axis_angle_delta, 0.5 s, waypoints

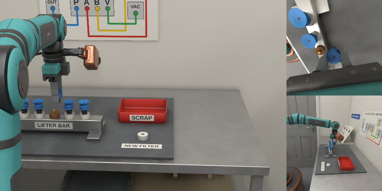R 672 298 111, 0 -1 -100, 93 36 -1, 31. Camera -323 -476 616, 84 39 -38, 42 -91 -1

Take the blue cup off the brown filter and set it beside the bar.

position: 5.7 2.1 -7.7; rotation: 0.48 -0.83 -0.29 0.2; gripper: 2.1
